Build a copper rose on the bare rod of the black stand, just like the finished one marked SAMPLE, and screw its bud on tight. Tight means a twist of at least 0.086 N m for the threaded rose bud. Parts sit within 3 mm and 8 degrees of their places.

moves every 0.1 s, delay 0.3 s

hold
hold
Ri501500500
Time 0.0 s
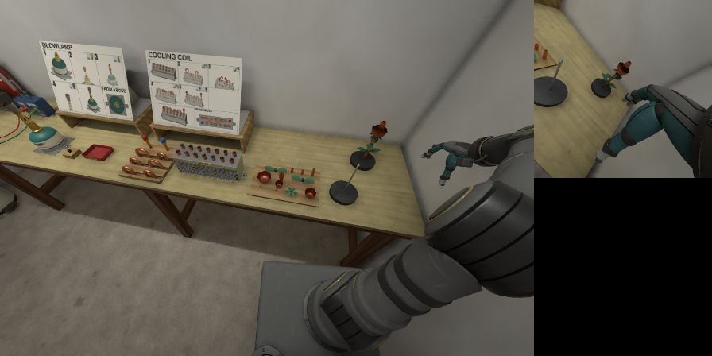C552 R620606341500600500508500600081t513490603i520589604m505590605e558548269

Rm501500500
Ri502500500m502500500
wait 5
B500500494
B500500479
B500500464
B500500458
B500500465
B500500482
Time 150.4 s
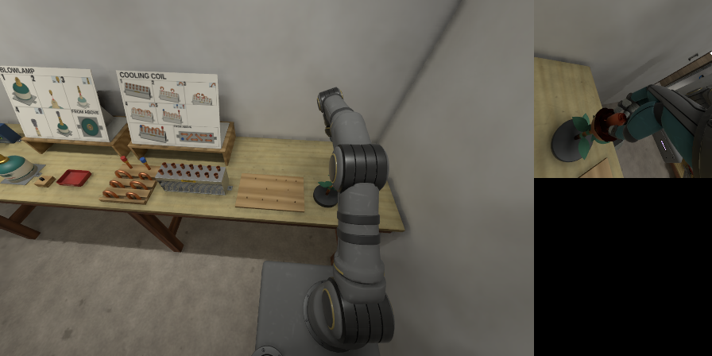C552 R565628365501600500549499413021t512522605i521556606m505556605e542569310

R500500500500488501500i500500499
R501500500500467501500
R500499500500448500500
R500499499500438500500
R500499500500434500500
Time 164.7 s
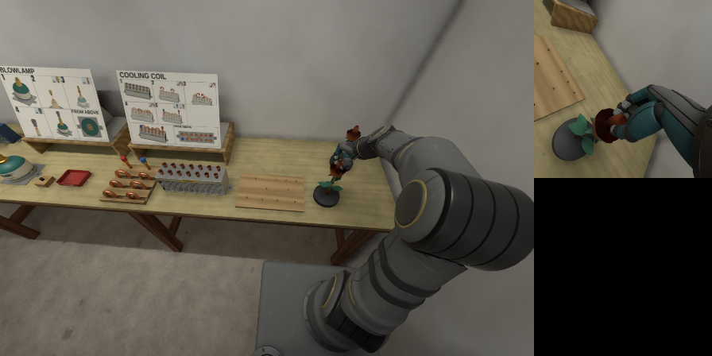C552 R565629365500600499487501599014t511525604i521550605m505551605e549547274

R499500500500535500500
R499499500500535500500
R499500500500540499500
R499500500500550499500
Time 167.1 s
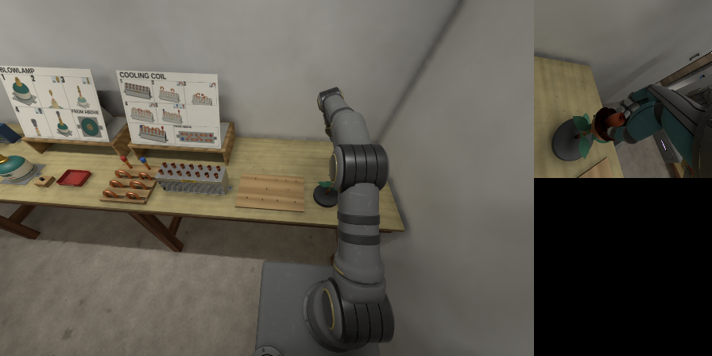C552 R564628365500600500550500413027t513520605i519560605m505558605e542569309

R500499499499445500500
R500499499499435500500
R500499499500432499500
R500499500500431500500
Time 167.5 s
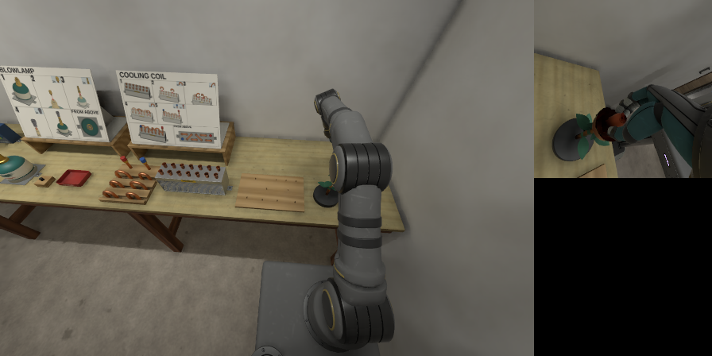C552 R565629365500600500568500427025t513521605i520558605m506559605e541567307

R500499500500431500500
R500499500500431500500
R500500499500434500500
R500500499500439500500
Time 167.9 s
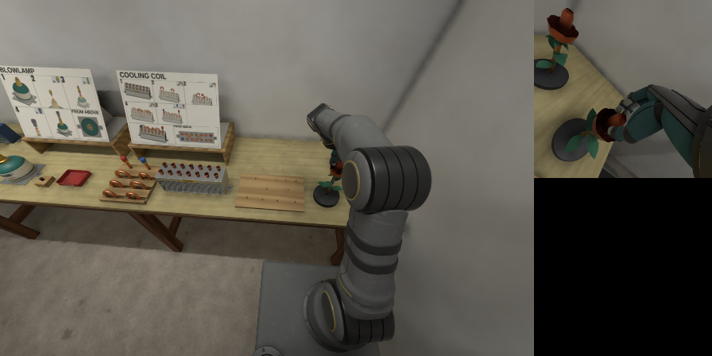C552 R565628365500600500600500501025t513521605i520558605m506559605e540554291

R500500499500444500500
R501499500500451500500
R502499501501458501500
R503499501501463501500
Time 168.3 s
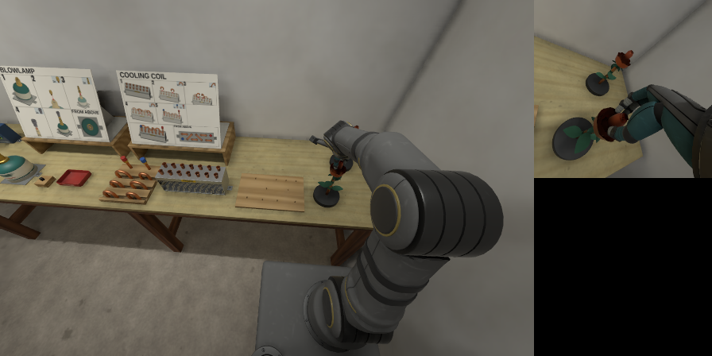C552 R564629365500600499569500572025t513521605i520558605m506559605e542547276

R503499501500465500500
R502499501500463500500
R501499501500460500500
R500499502501458501500
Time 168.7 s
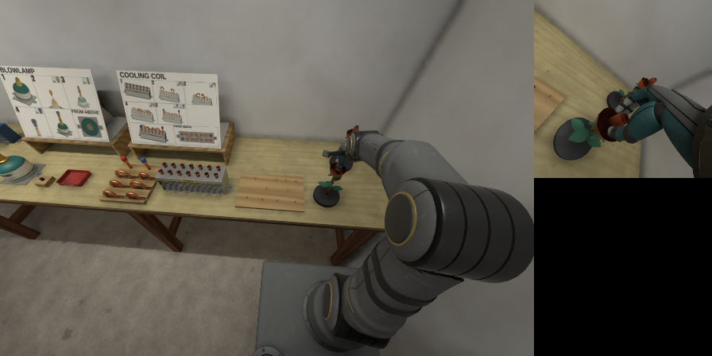C552 R564629365500600499530501595025t513521605i520558605m506559605e544546271

R500499502501450501500
R500499502501443501500
R500499501501453501500
R501500500
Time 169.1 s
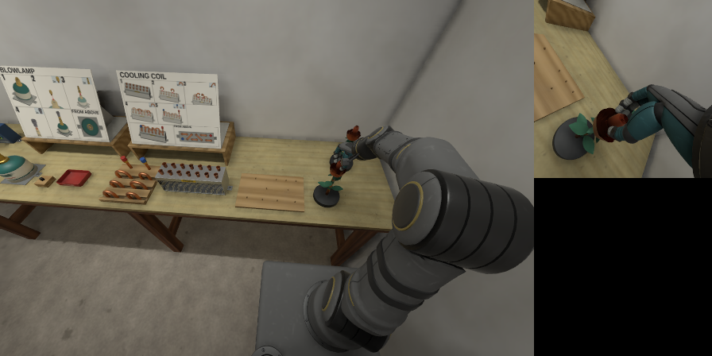C552 R564629365501600499477501597025t513521605i520558605m506559605e548547274

R501500499500491500500
Rt500502500i500498500m500498500
R500500500t500505500i500495500m500495500
Rt500505500i500495500m500495500
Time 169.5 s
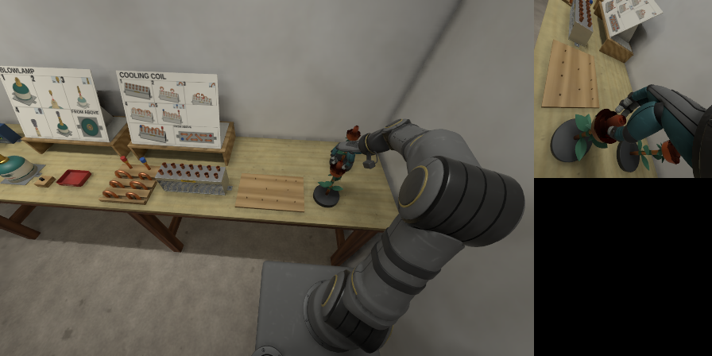C552 R564628365500600501434500575025t513521605i520558605m506559605e555551281

Rt500505500i500494500m500495500
Rt500499500i500494500m500495500
Ri500494500m500499500
Rt500506499i499499499m499498499
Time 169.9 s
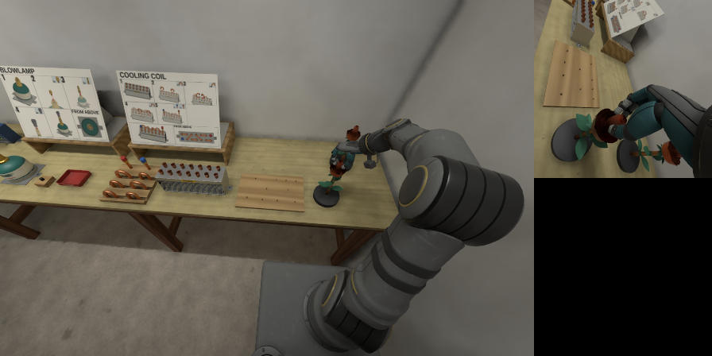C552 R565628365501600500434500575019t513523605i520554605m506555605e555551281

Rt501511497i499498498m499497498
Rt501512497
Ri499497499
Rt500509498m500496499
Ri499496499
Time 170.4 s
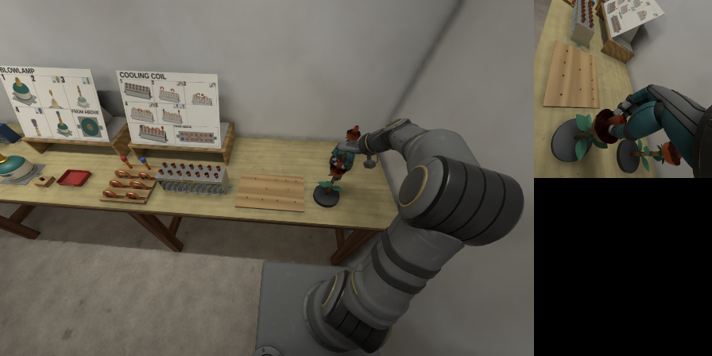C552 R564628365501600500434500575016t513523605i520551606m505553605e555551281

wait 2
R500500501500523500500
R500500501500545500500
R500500500500554500500t500509498
R501500500500550500500
R501500500500544500500t501510497m500495498
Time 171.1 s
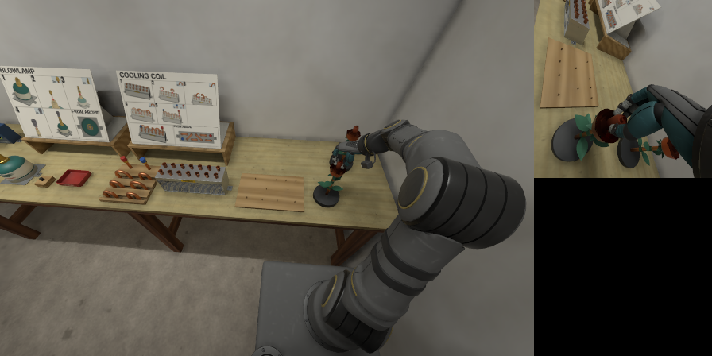C552 R564629365501600500445501583015t513525605i520551605m505552605e554550280

R501500500501541500500
R500500500501538500500t501509498
R500500500501536500500t501508498i499495499
R500500500500535500500
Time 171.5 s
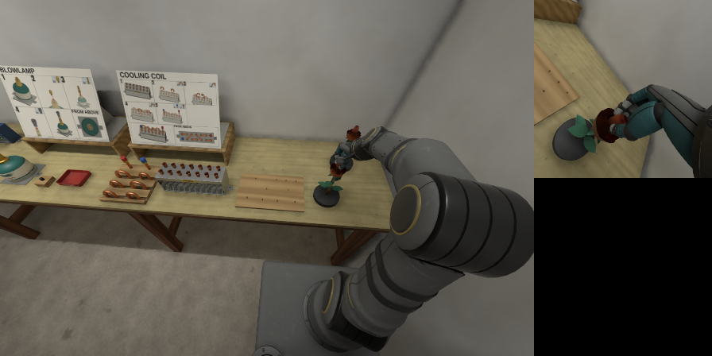C552 R565629365500600499502501600014t512526605i520552605m505554606e547547272

R500500500500540500500
R501500500500547499500
R501500500500555498500
R502500500500561498500
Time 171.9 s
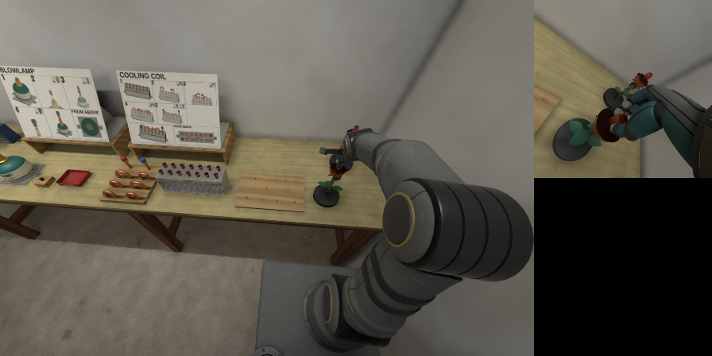C552 R564629365500600500540501592014t512526604i520552606m505554606e544546271

R501499500500566499500
R501499500500569499500e494521549
R501500499500569499500
R500500499500569499500
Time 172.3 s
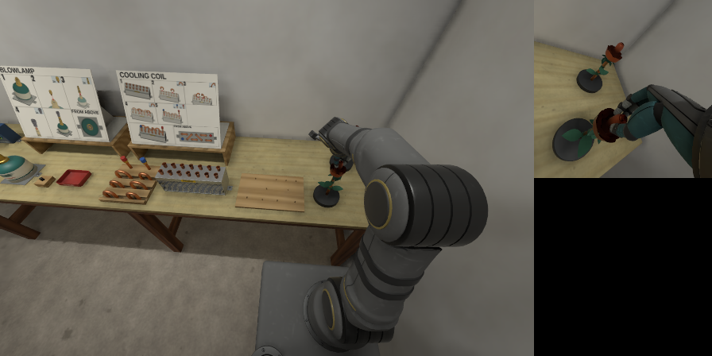C552 R564628365500600500590500543014t512526605i520552606m505554606e542548278

R500500499500568500500
R500500499500568500500
R499500499500559500500t503505499i499497499m500496499
R499500499499538500500t501501500i500499500m500499500
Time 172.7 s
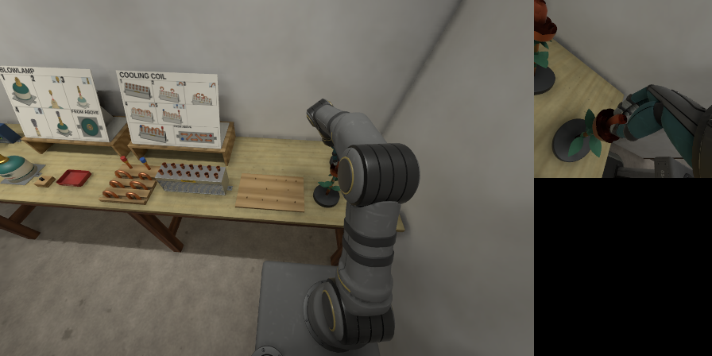C552 R565628365500600501596500471014t511526605i520552606m505554606e540557295

Rt501499500i499500500m500501500
R500499499t501498500i499501500m500502500
Rt501497500m500503500
Rt501497500i500502499m500503500
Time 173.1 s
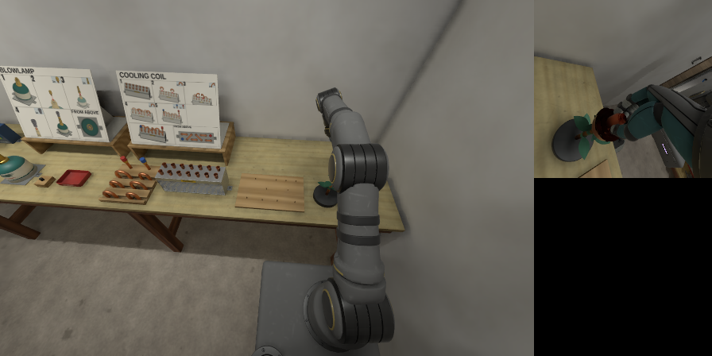C552 R564629365501600500551499414016t510526605i521553606m505554606e541569309

Rt501496500i500505499m500503500
Ri500505499
Rt501499500i500502500
Rm500500499
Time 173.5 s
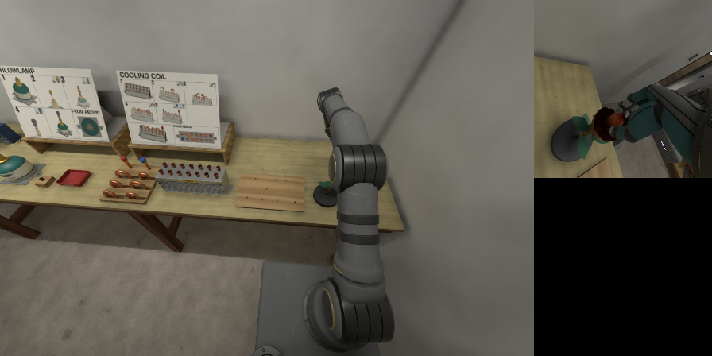C552 R564628365501600500550499413022t511522605i520556606m505557606e542570310

R501500500500492500500t501500500
R501500500500473500500
R500500500500454500500
R500499500500443500500
R500499500500439500500
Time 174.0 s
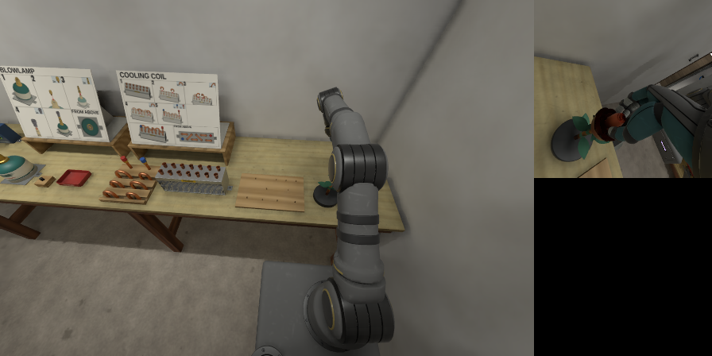C552 R564628365501600500550499413025t512521605i520559605m505558605e542569309

R500499500500438500500
R500499499500438500500
R500499499500439500500
R500499500500439500500
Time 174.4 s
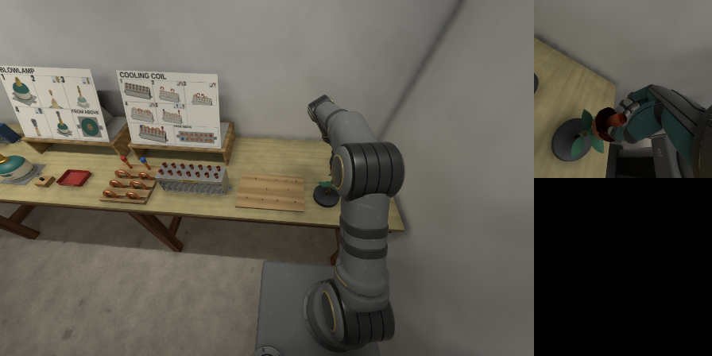C552 R565629365500600500591500460025t513521605i520559606m505558605e539559298

R500500500500439500500
R500499500500447500500
R501499500500466500500
hold
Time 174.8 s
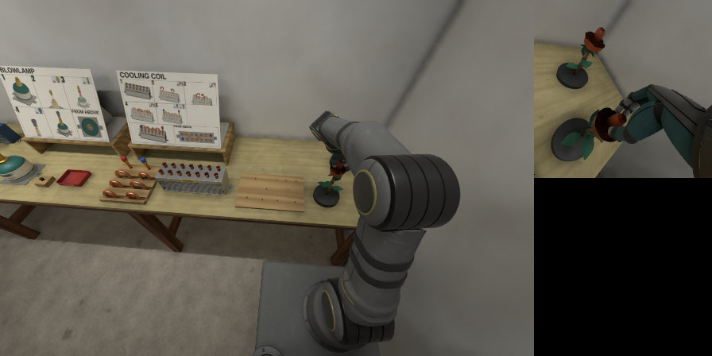C552 R565629365500600500594500534025t513521605i520559606m505558605e541550282

hold
hold
hold
hold
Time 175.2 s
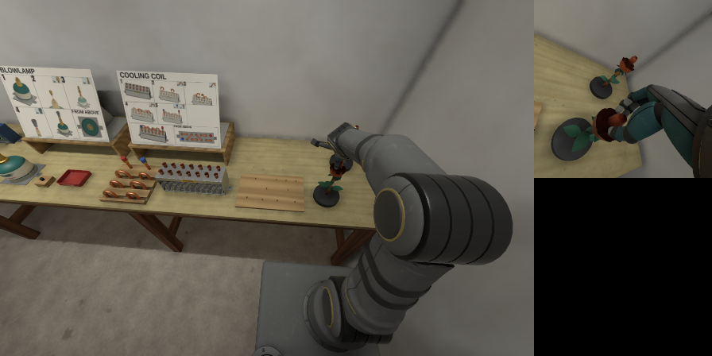C553 R563628363501600500566500575025t513521605i520559606m505558605e543547272

hold
hold
R501501501
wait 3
R501500500
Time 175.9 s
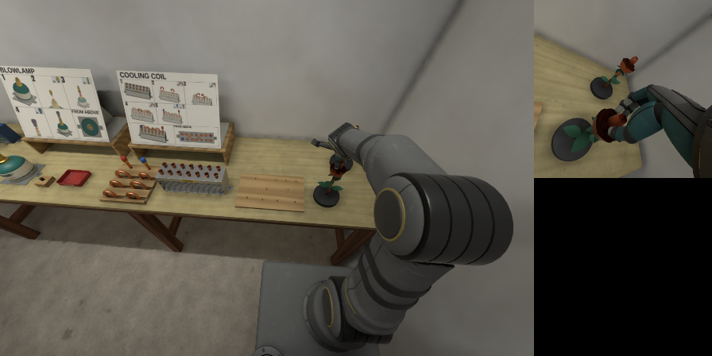C552 R564628365501600500567500574025t513521605i520559606m505558605e543547274

Rt500503500i500496500m500498500
R502499499t500505500i500494500m500495500
Rt500505500i500494500
R501500500t500504500i500494500m500495500
Rt500499500i500499500m500495500
Rt500505499i499496499m500498500
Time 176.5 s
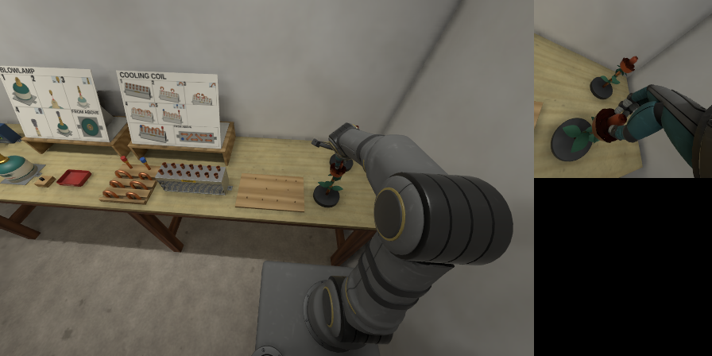C552 R565629365501600500567500574019t513524605i520554606m505555605e543547274

Rt501515495i498492497m500495497
R500500500t502524491i498488495m499491495
R500500500500501500500t502519493i498490496m499492496
R501499500500507500500
R501499500500515500500
R501499500500520500500
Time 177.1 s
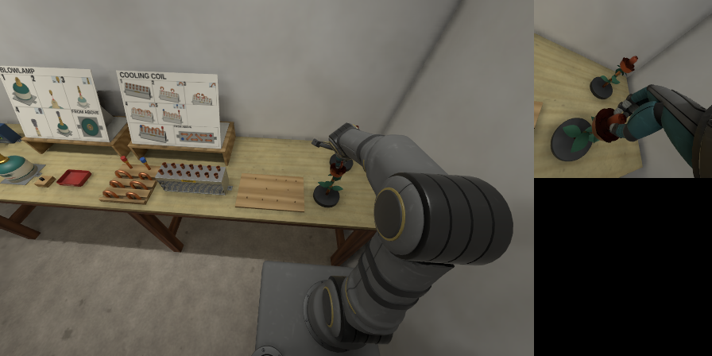C552 R565629365501600500568500574013t513526604i520552605m505552605e543547274

R501499500501522500500
R501499500501522500500
R501500500500522500500t505520493i498489496m500491496
R501500500500522500500t506522491i498488496m500489495
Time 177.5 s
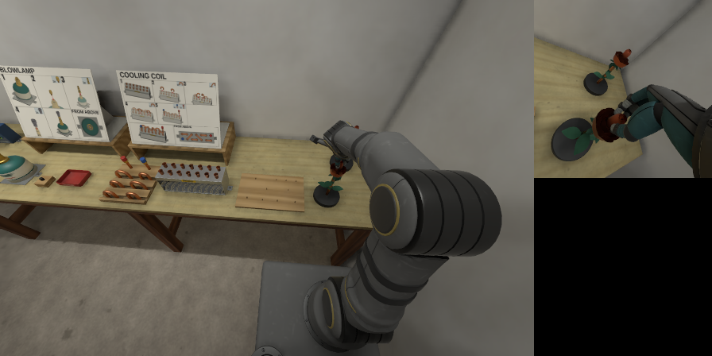C552 R565629365501600500577500564013t511526604i520552605m505553605e542547276

R501500499500522500500t507525490i498487496m500488495
R501500499500522500500
R501500499500523500500t509525489i497487495
R501500499500523500500m499488494
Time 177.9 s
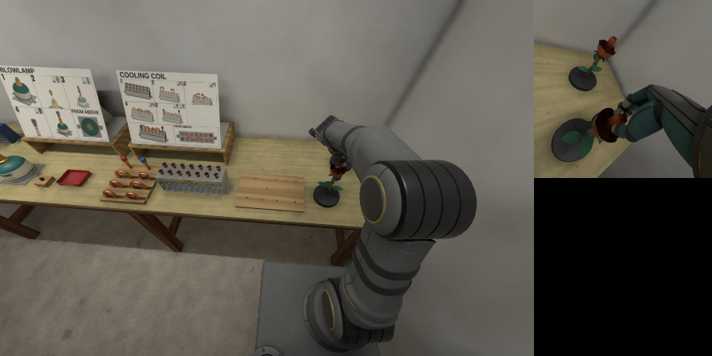C552 R565629365500600500593499538013t509527604i520551605m505553605e541549280

R501500499500522500500
R501500499500522500500e501509517
R501500499500522500500t511524490
R501500499500522500500
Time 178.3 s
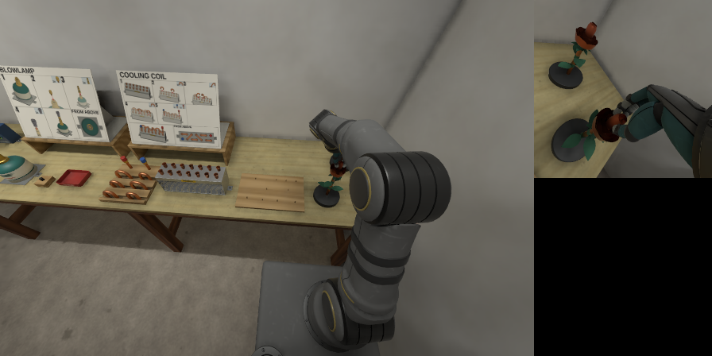C552 R565629365501600500599499511012t508527604i521551605m506553605e540551286

R500500499500522501500
R500500499499523501500t513525489
R500500499499522501500
R500500499500515500500
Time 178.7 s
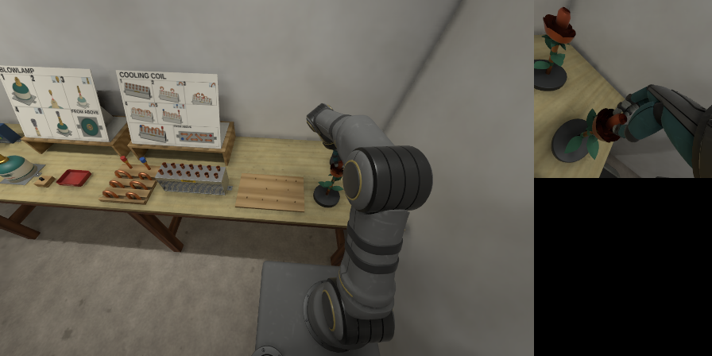C552 R565629365501600501599499485012t508527604i521550605m506553605e540554291

hold
R499500499t514525489i496487494m499487494
hold
hold
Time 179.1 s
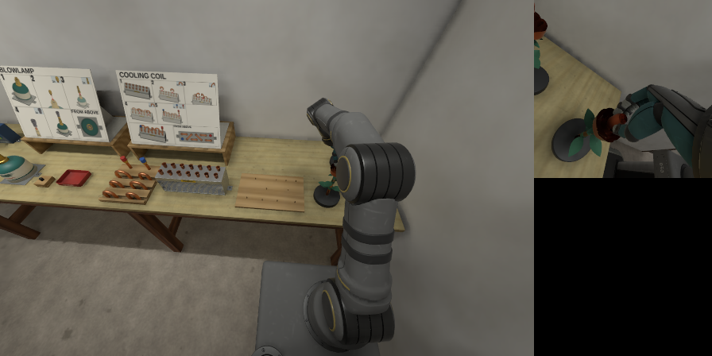C552 R565629365501600500593499463012t508528603i521550605m506553605e540558297

Rt507513496i499493498m500493497
Rt499500500i501499500m500499500
Rt499499500i501500500m500501500
Rt499498500i500501500m500501500
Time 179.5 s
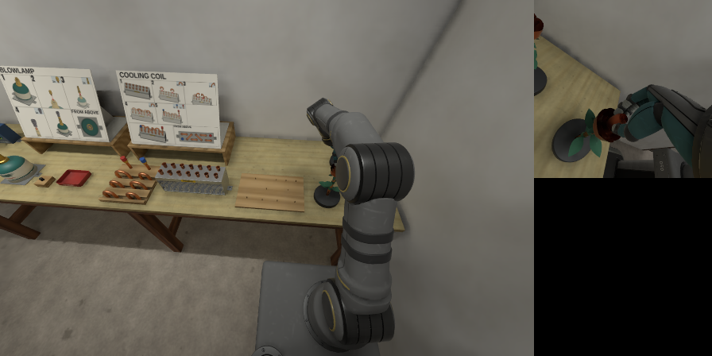C552 R565629365501600500593499462012t510528604i520551605m505554605e539558297

Rt500498500i499501500m500501500
Rt500497500i499502500m500502500
Rt501491500i500509499m500508499
Rt503491500i500510499m500510499
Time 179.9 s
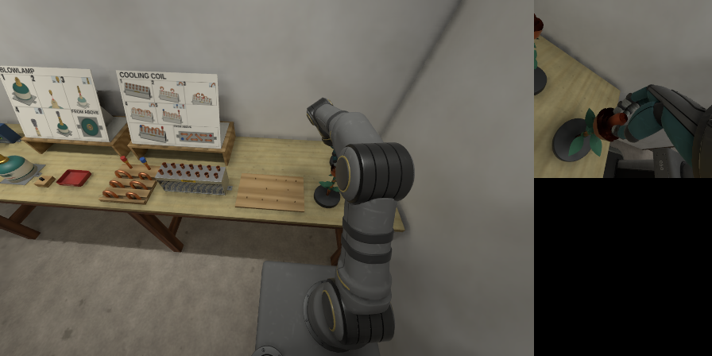C552 R565629365501600500592499462017t509526604i522554606m505556605e540558297

Ri498509499m500506500
Ri499502500m500500501
Rt502499501m500497501
hold
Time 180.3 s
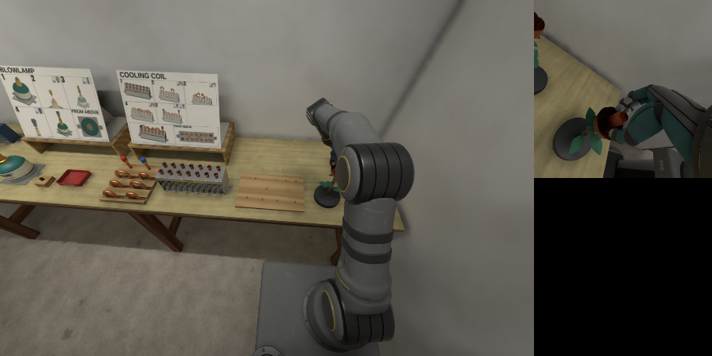C552 R564629365501600500593499462034t510518604i521563605m505565605e540558297

hold
hold
R501489500
R501479499
R500473493500496500500
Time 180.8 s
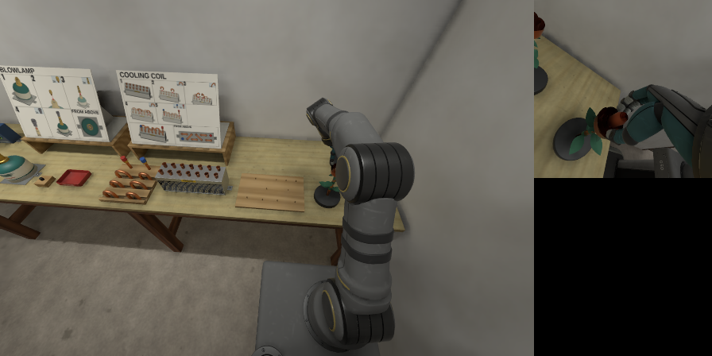C552 R565629365501600500593499462035t512516605i520563605m505563606e540558297

R498475486500491500500t500497500i500502501m500503500
R496482479499485500500t500492500i500508501m500508500
R495488474499482501500t500487500i500513500m500513500
R494493472499481501500t500483500i500516500m500516500
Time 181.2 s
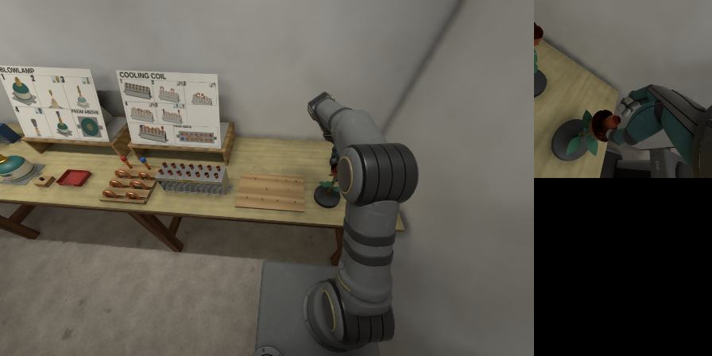C552 R565624365501600500593499462034t513516605i520563605m505563606e540556295

R495495471500480500500t500483499i500517499m500517499
R495496471500480500500t500486498i499513498m500514499
R495496472499481500500
R495496475499484500500
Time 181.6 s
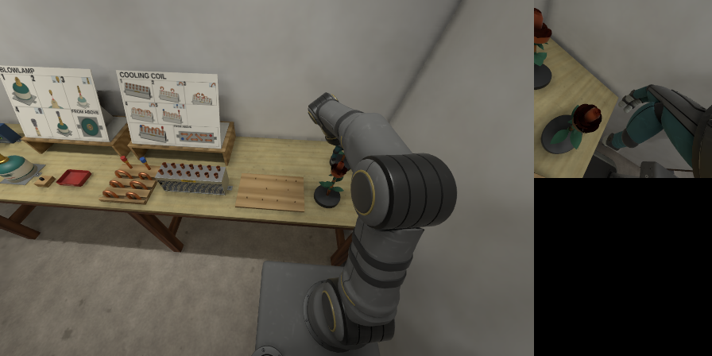C552 R563618357500600500598500480054t513506605i521573606m505573606e540550282

R496496481499487500500i500502499
R498498488500492501500
R500499495500496501500
hold
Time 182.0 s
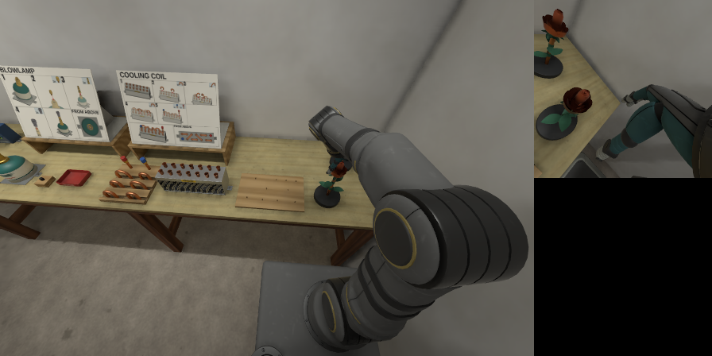C552 R561617346500600500600500506081t513490603i519586605m505589605e541546267

hold
hold
hold
hold
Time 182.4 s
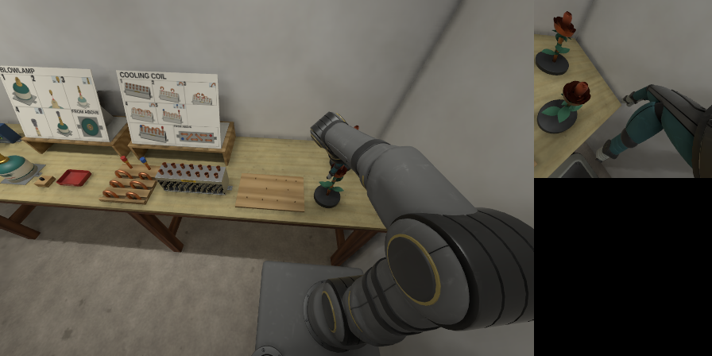C552 R560616343500600500599500514081t513490603i519585605m505589605e541545262

hold
hold
hold
hold
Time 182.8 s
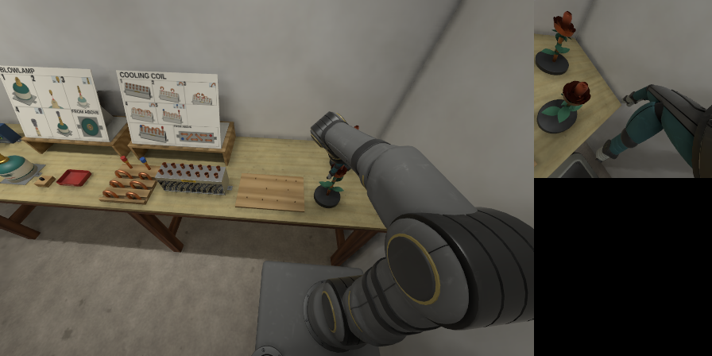C552 R560616343500600500599500513081t513490603i519585605m505589605e541545262

hold
hold
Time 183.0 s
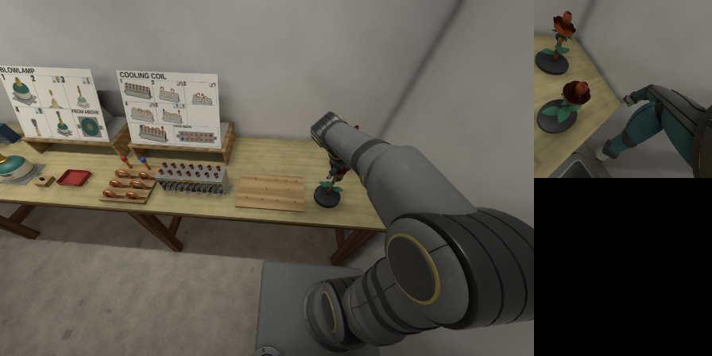C552 R560616343500600500599500513081t513490603i519585605m505589605e541545262

hold
hold
hold
hold
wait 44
done
